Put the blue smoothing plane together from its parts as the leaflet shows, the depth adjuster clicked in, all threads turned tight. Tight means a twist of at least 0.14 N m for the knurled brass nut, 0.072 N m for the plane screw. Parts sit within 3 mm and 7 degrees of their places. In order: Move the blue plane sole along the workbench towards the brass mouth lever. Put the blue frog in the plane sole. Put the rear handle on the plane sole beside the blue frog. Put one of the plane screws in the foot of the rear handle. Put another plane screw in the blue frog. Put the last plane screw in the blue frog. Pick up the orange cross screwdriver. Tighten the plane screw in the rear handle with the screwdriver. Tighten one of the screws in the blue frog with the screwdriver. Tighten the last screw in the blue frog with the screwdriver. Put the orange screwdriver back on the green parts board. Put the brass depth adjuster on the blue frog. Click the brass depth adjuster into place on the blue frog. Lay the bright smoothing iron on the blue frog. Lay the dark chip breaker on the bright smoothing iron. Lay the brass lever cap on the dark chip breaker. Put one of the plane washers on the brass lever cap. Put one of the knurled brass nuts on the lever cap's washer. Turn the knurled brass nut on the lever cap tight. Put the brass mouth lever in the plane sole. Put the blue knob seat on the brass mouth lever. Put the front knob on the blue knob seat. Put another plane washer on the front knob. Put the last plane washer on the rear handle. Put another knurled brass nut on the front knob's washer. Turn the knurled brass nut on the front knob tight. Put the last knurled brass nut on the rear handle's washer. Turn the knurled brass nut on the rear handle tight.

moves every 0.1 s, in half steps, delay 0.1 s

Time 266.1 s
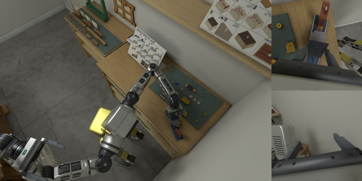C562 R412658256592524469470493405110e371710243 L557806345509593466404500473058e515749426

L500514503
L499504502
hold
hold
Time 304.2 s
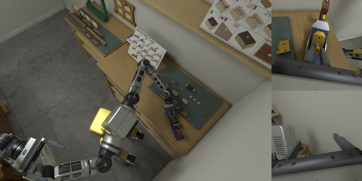C562 R412658256592524469470493405110e372710243 L555814350519571432404500473021e500744434

L504502490
L502506491
L502506494
L501506496
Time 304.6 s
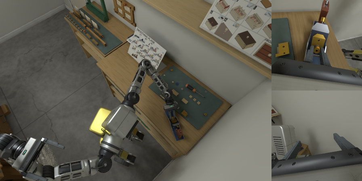C562 R412658256592524469470493405110e372710243 L556815348519570432404500473021e502745433

hold
hold
hold
L500502500
L501502498
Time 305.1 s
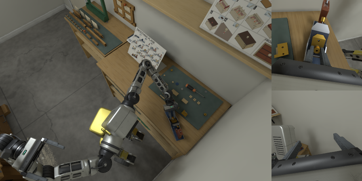C562 R412658256592524469470493405110e372710243 L556815347519570432404500473021e502745433

L501504498
L501504498
hold
hold
L498504499515496513510
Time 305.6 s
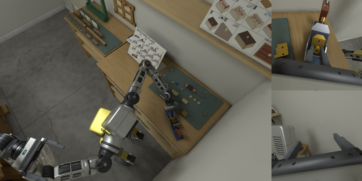C562 R412658256592524469470493405110e372710243 L556816347519570432404500473021e503745433

L499502502533490526508
L500500503536482531500
L500498503515470537500
L499498502495454546500
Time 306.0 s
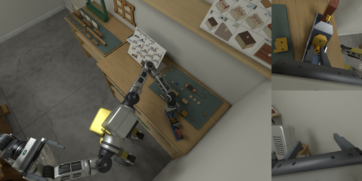C562 R412658255592524469470493405110e372710243 L556816347509585449410485459028e509748430

L500498500484438558500
L500500497481428568500
L500500497480426572500
L500498500479428570500
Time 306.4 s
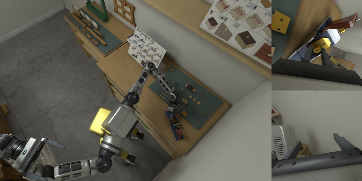C562 R412658256592524469470493405110e372710243 L556816347497579439458443429029e510749430

L500498500482436561500
L500500500486452546500
L500500500493474526500
hold
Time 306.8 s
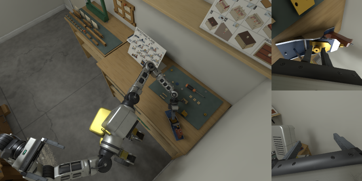C562 R412658256592524469470493405110e372710243 L556815347495571429508430429029e509748430

hold
L500500500501504496487
L500502500506520481500
L500500500510540461500
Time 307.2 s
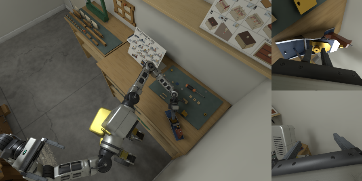C562 R412658256592524469470493405110e372710243 L556815347495572431500431428021e509749430

L500500500514558444500
L500502500518570434500
L500502500519574429494
L500502500520574428500
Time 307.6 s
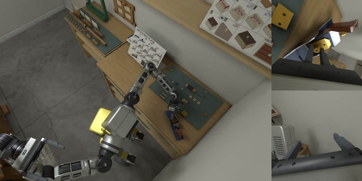C562 R412658256592524469470493405110e372710243 L556815347501582443437456436021e510748430

L502502501519574429500
L502502501519574429500
L502502501521574430500
L502500501521576430500
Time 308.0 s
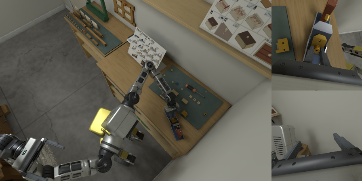C562 R412658256592524469470493405110e372710243 L556815347518585451402510481021e507747431

L502500501521576430500
L503500500519574429500
L503500500519574429500
L503500500521574430500
